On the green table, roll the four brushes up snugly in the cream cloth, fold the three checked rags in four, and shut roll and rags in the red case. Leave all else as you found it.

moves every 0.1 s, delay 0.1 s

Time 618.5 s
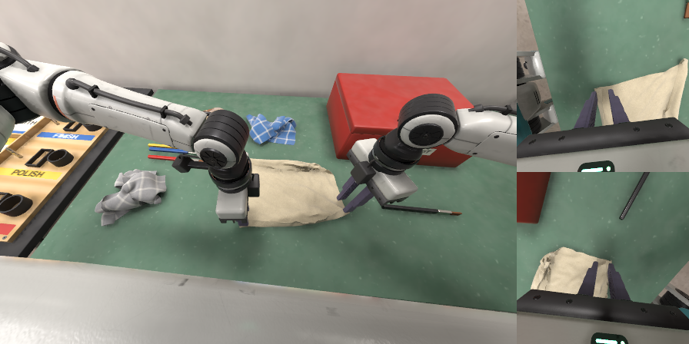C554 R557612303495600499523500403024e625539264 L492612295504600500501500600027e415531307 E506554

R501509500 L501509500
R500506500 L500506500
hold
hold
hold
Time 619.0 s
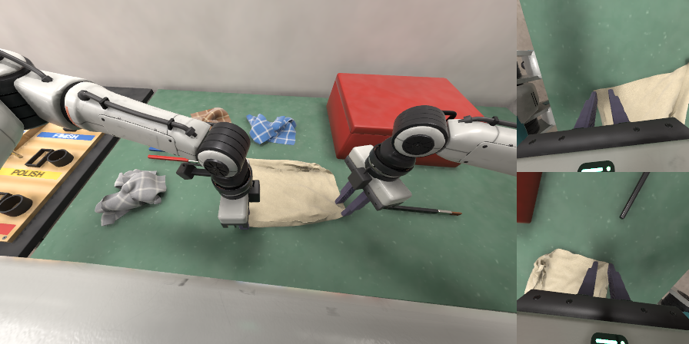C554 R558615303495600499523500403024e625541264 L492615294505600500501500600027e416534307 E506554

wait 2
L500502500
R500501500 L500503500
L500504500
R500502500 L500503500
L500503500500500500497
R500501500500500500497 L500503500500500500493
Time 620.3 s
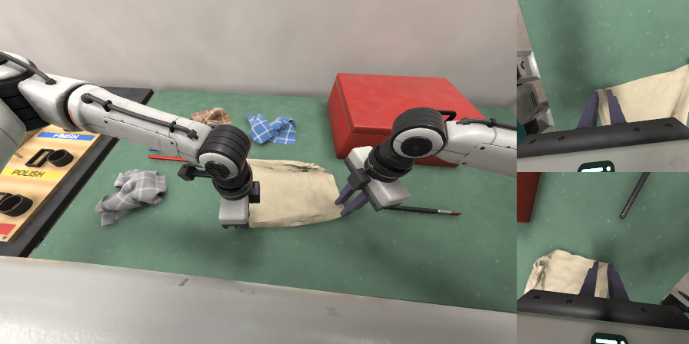C554 R558616303495600499523500403022e625541264 L492617294505600500501500600020e416534307 E506554

R500501501500500500496 L500502500500500500497
R500501501
R500501500
R500501500
R500502500500500500497 L500502500500500500496
R500502500500500500497
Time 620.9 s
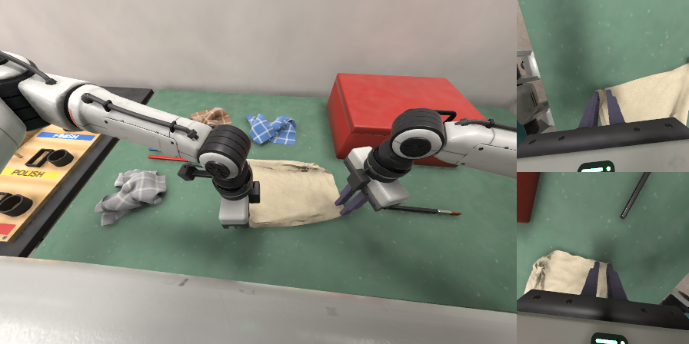C554 R558617303495600499523500403018e625542264 L492617294504600500501500600017e416534307 E506554

hold
hold
R500501500500500500496 L500502500500500499497
R500502500 L500503500500500499497
hold
L500502500
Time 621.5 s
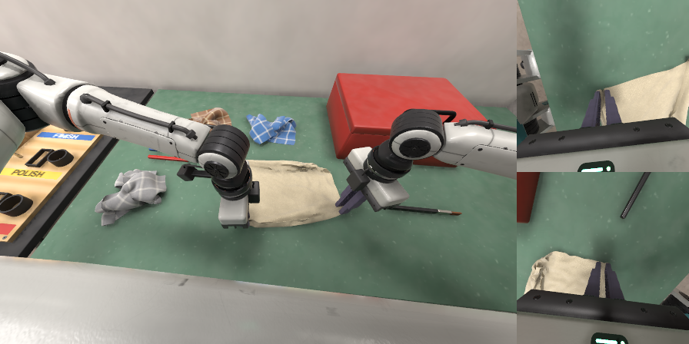C554 R558617303495600499523500403011e625542264 L492617294505600500501500600011e416534307 E506554

R500502500500500500497 L500502500500500500497
R500502500500500500505
L500503500
hold
R500502500500500500506 L500502500500500500497
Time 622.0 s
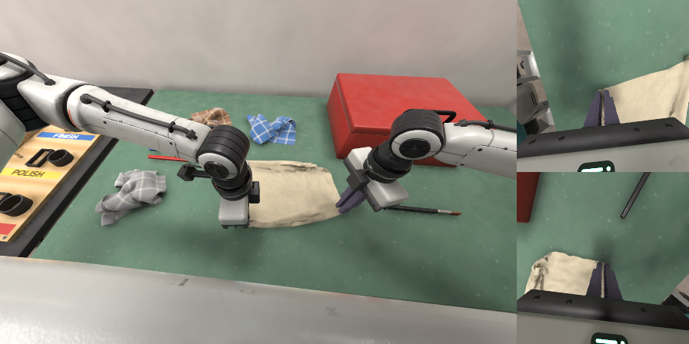C554 R558617303495600499523500403006e625542264 L492617294505600500501500600006e416534307 E506554

hold
L500503500500500500505
hold
R501502500500500500490 L499502500
R501502500500500500505
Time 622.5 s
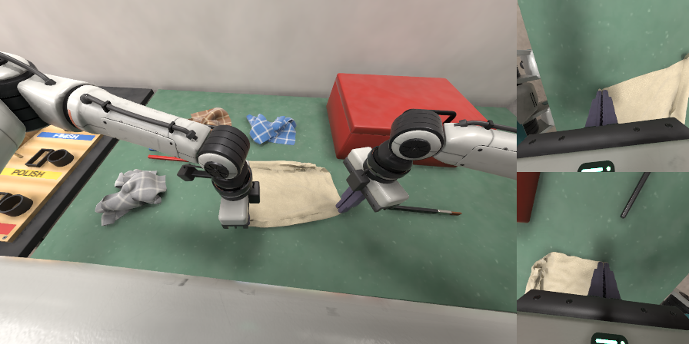C554 R557617303495600499523501403000e625542264 L492617294505600500501500600002e416534307 E506554

R500502500 L500502500500500500495
hold
hold
R501502500499500500495
hold
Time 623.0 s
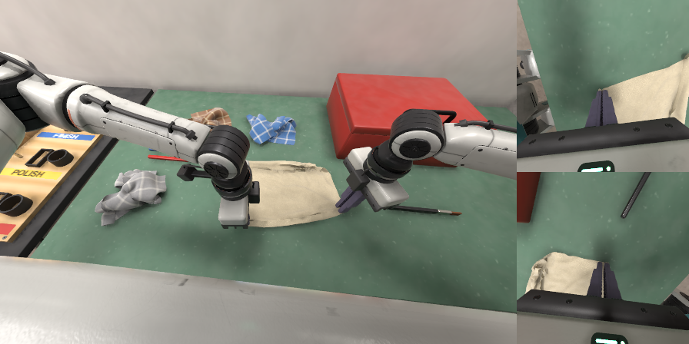C554 R557617303495600499523501403005e625542264 L492617294505600500501500600002e416534307 E506554

R500503499
R500502499
hold
hold
hold
R500503500
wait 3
R499495500500499500512
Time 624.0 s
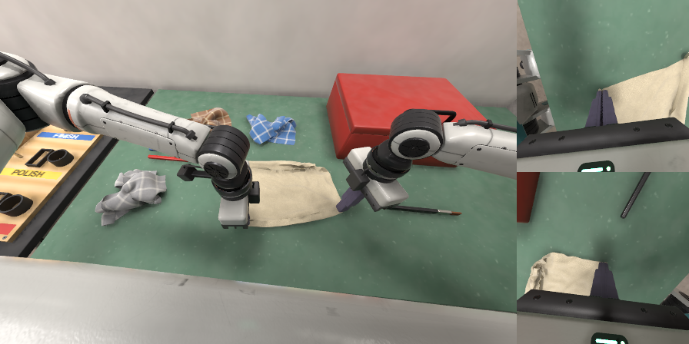C554 R557617303495600499523500403000e625542265 L492617294505600500501500600002e416534307 E506554

R499490500500499500523
R498492501
R497496502500500500534
R496499502
R497500502
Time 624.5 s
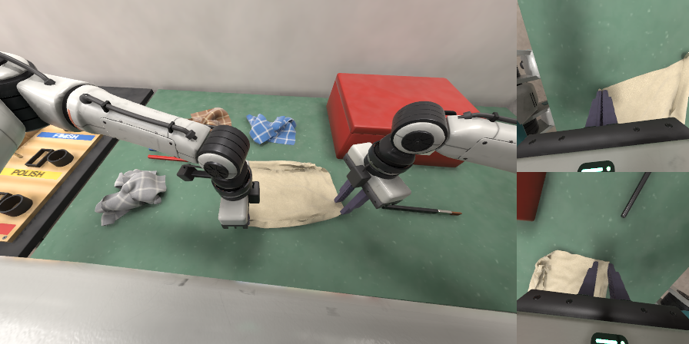C554 R556614303495600499524500403033e624541265 L492617294505600500501500600002e416534307 E506554

R499502501
R499504500
R500505500
R500505500
hold
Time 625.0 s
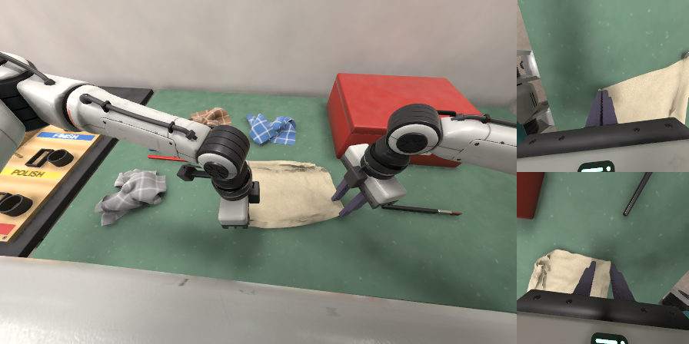C554 R556615303495600499524500403034e623541266 L492617294505600500501500600002e416534307 E506554

hold
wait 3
R500501500
R500502500
R500502500
hold
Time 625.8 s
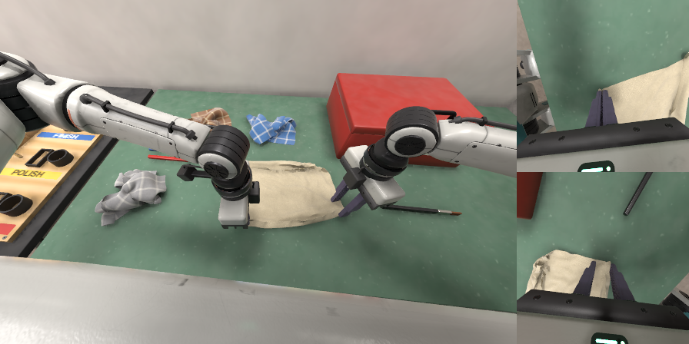C554 R556616303495600499524500403034e623542266 L492617294505600500501500600002e416534307 E506554

R500501500
R500502500500500500494
hold
hold
R500501500
R500501500500500500496
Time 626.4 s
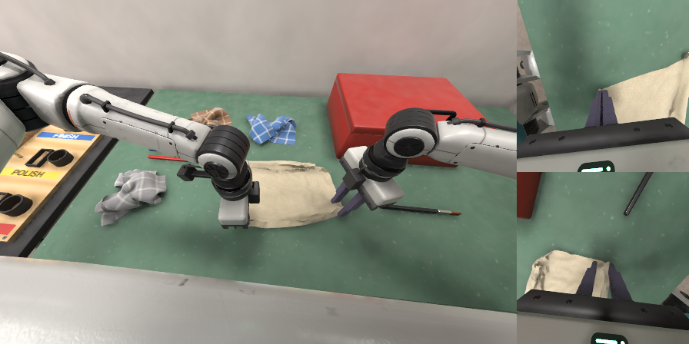C554 R556617303495600499524500403028e623542266 L492617294505600500501500600002e416534307 E506554

R500501500
R500502500
hold
R500501500500500500496
hold
hold
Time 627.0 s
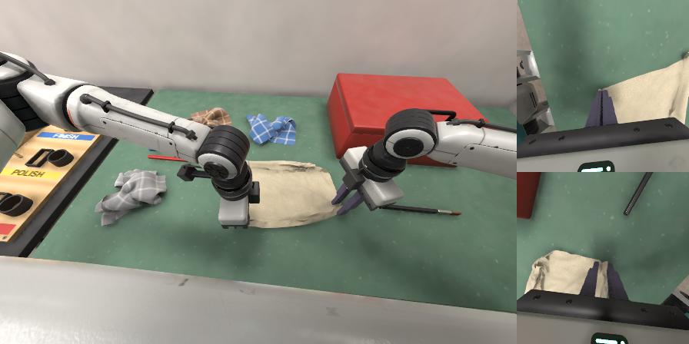C554 R556617303495600499524500403020e623542266 L492617294505600500501500600002e416534307 E506554

R500502500
R500502500500500500495
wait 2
R500501500
R500501501500500501496
hold
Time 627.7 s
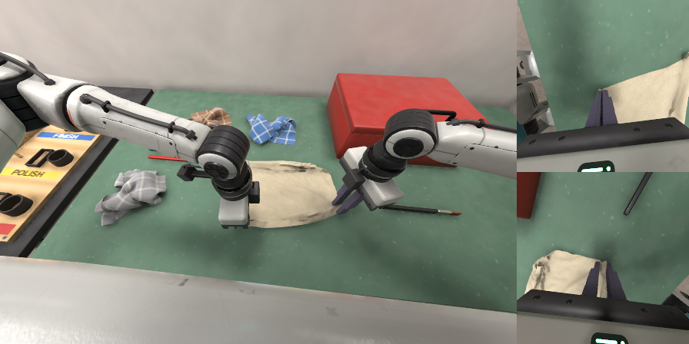C554 R556617303495600499524500403016e623542266 L492617294505600500501500600002e416534307 E506554

R500502500
hold
R500502500500500500497
hold
hold
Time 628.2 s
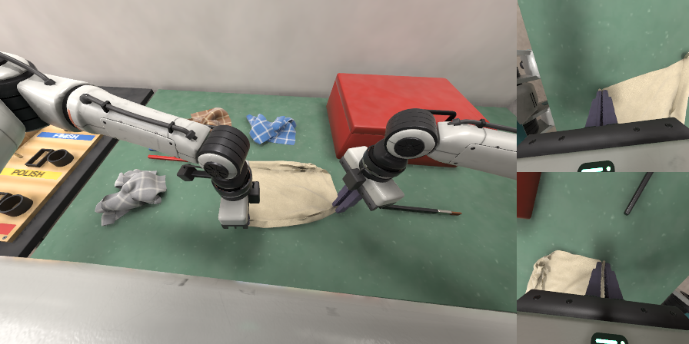C554 R556617304494600499524501403008e624542266 L492617294505600500501500600002e416534307 E506554

hold
R500501500499500500497
hold
R501503500
R501503500500500500503
R501503500500500500495
hold
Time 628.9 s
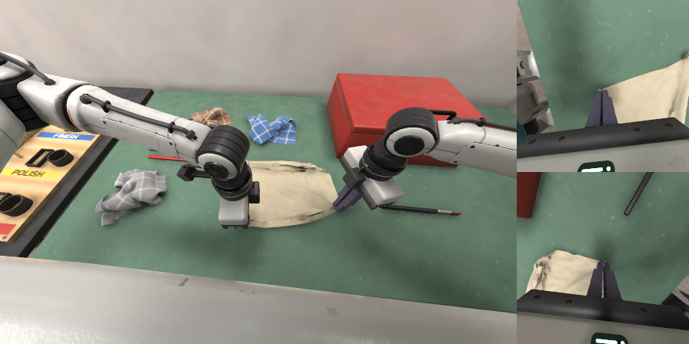C554 R556617304494600499524500403005e624542266 L492617294505600500501500600002e416534307 E506554

R500502500
hold
hold
R500502499
hold
hold
R500503500
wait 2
R499493501500502501500 L498493504500500499500
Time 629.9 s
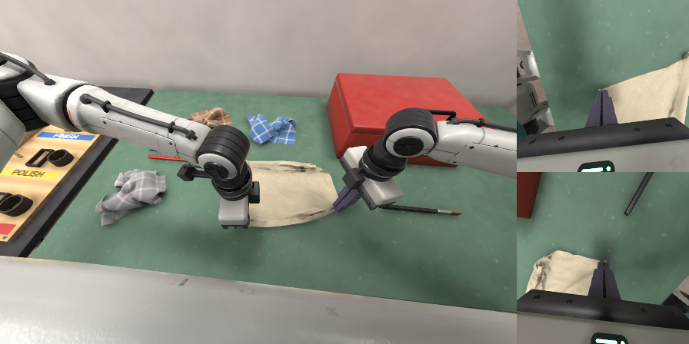C554 R556617304494600499524500403002e623542266 L492617294505600500501500600002e416534307 E506554

R498484502499503503500 L497484507499500497500
R497478503499504504500 L497479509499500496500
R497477503499504503500 L497478509500500496500
R497477504499504503500 L497478509500500496500
R496476503499504504500 L496476509500500496500
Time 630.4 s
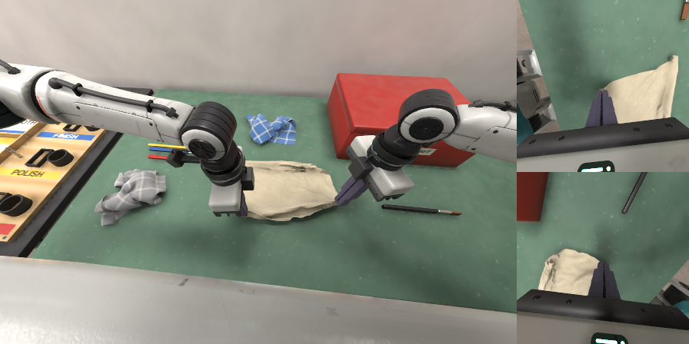C554 R554609305490599498519500402002e624540265 L490608298510599500501500600002e409531304 E506554

R495473502499504506500 L496474509500501494500
R495472501499505509500 L495472509499501492500
R495471502500505510500 L495471510499501490500
R495469502500504510500 L495470510500501490500e474494482
R494469501499504510500 L495469510500502490500e476494482
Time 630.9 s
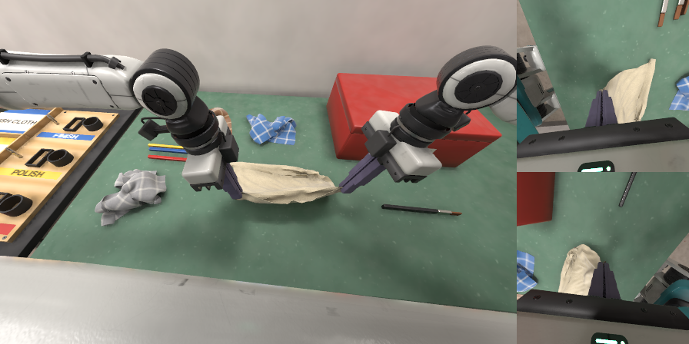C554 R552594306477597499510501401002e627536261 L488594303524597499502501600002e397528298 E506554

R494469501499504510500 L495468510499502490500
R495468501499505510500 L494469510499501490500
R495468501499505511500 L494469510500501490500
R495469501499504511500e504493490 L495468509500501490500
R495469501499504510500 L495469508499501490500
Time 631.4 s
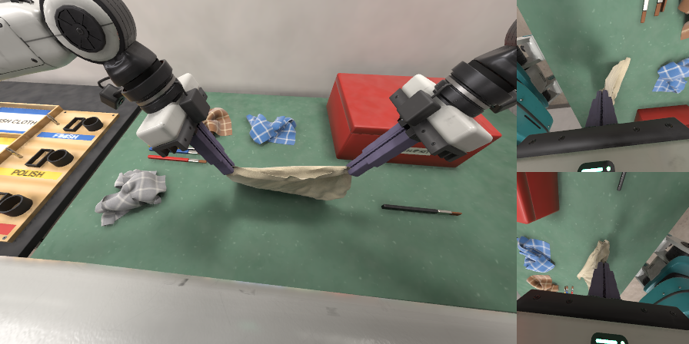C554 R549576306458591500501501400002e630533256 L485576308542591498505500600002e386526288 E506554

R495469501500504510500 L495469507499502490500
R495469500501503510500 L495469505499502490500
R496469500501502510500 L495469503499501490500
R496469500500502510500 L495469503499501490500
R495469499500502510500 L496469503499501490500
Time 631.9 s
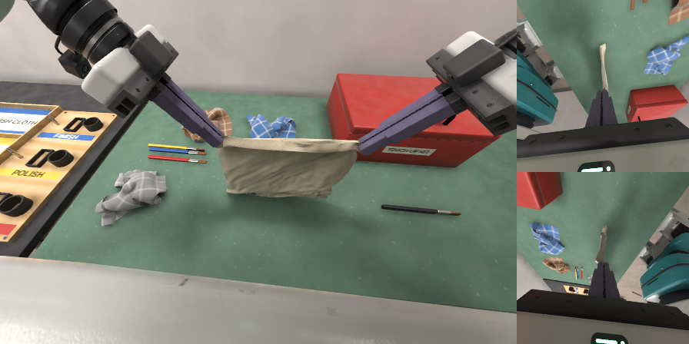C554 R546559307442581503495501400002e632531252 L482559311558581495508500600002e379527281 E506554

R496468499501502510500 L496469503499502490500e495497492
R496468499501502510500e503497492 L495469503499502490500
R496469499501502510500e502494493 L495468503499501490500
R496469500500502510500 L495468503499501490500
R497470500500502510500 L495471503499501491500
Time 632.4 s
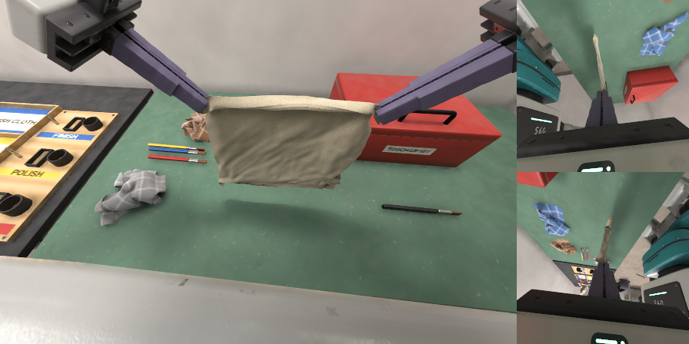C554 R544541306428569507491501400002e633529249 L479541313572569492510500599002e376526277 E506554

R498482500500502507500 L497482502499501494500
R500494500
R501500500500500500500
hold
hold
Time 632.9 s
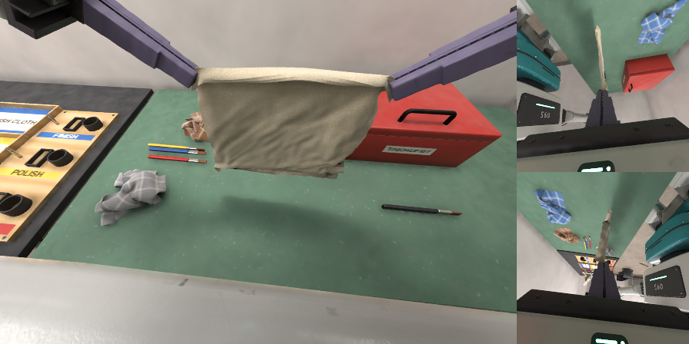C554 R543533306422562509489500401002e633529247 L478533314578561491512500599002e376526276 E506554

hold
hold
hold
hold
hold
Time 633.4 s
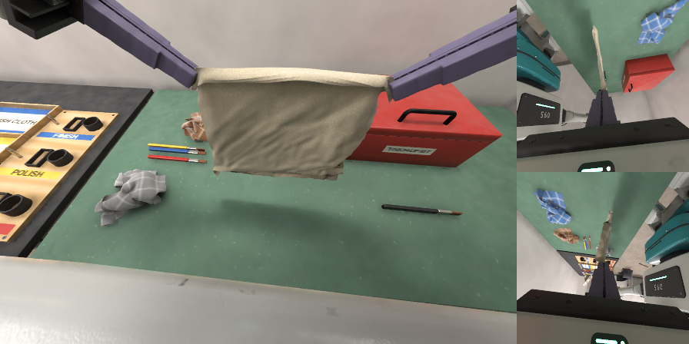C554 R543533306422562509489500401002e633529247 L478533314578561491512500599002e376526276 E506554

hold
hold
hold
hold
hold
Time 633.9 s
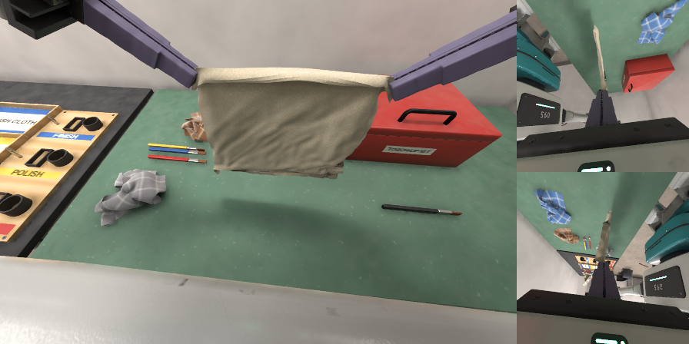C554 R543533306422562509489500401002e633529247 L478533314578561491512500599002e376526276 E506554

hold
hold
R498510486 L497510486500500501500
R496519472500500499500 L495519471500500502500
R495522465501500498500 L494522465
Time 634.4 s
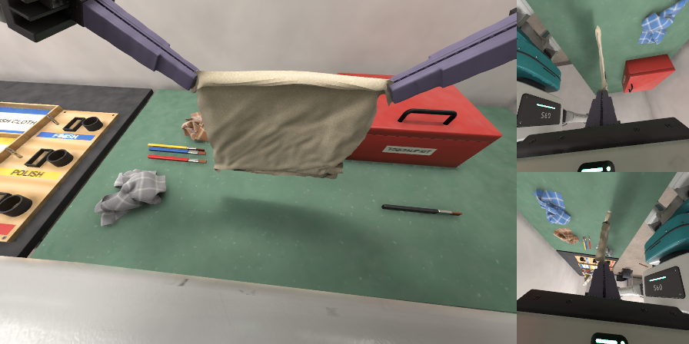C555 R542534304422562508489499401002e634529245 L478534311578562491512500599002e374527274 E506554

R495523465500500498500 L495522466500500502500
R495524469499499498500 L495524469500500502500
R496525472499499498500 L496525471500500502500
R497528477500500497500 L496528476500500503500
R498531483500500496500 L497531483500501505500
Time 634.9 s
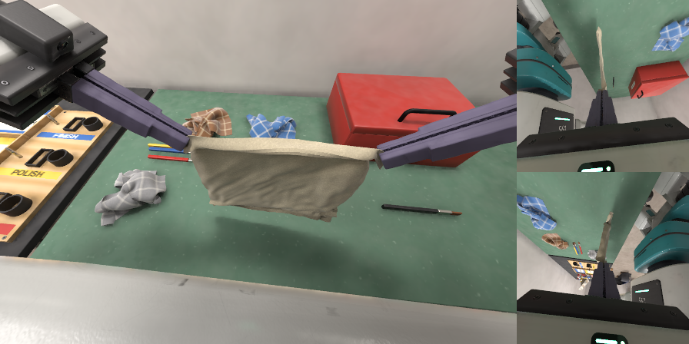C554 R540547287424564509489500401002e637532229 L476547294576564492511500599002e367531259 E506554

R499532491499500495500 L499531491500501505500
R500530498499500495500 L499531498500500505500
R501528505499500493500 L500528505501500507500
R502525510499500492500 L501525511501500508500e507499517
R503523517499500491500 L502523517501500509500
